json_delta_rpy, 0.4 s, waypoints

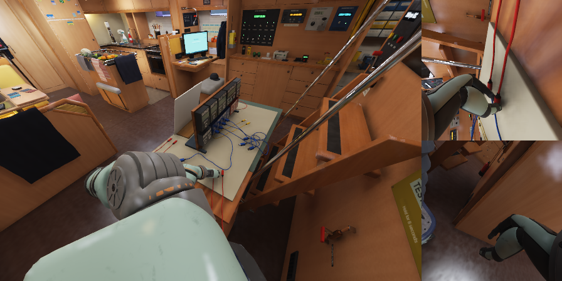R 131 -339 610, 0 0 -100, 99 17 0, 13, tips 13 22 105, 13 57 105, 6 37 62. L 249 465 845, 36 56 -75, -84 54 -1, 1, tips 13 -30 104, 13 -50 105, 6 -37 57. Base. Head 62 42. Camera 45 74 1488, 33 66 -68, 88 -47 -3

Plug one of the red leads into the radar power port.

{"right": {"position": {"x": -0.1, "y": 0.0, "z": 0.0}, "thumb": {"thumb_x": -0.1, "thumb_y": -0.7, "thumb_z": -0.1}, "index": {"index_x": -0.2, "index_y": 0.1, "index_z": 0.5}, "middle": {"middle_x": 0.0, "middle_y": 0.0, "middle_z": 0.1}}, "left": {"position": {"x": 0.7, "y": 0.3, "z": 34.5}, "grip": 0.00, "thumb": {"thumb_x": 1.1, "thumb_y": -11.5, "thumb_z": -3.9}, "index": {"index_x": 2.0, "index_y": 12.0, "index_z": -4.0}, "middle": {"middle_x": 0.0, "middle_y": -0.1, "middle_z": -3.2}}, "base": {"forward": 0.0, "left": 0.1, "turn_left": 0.0}}
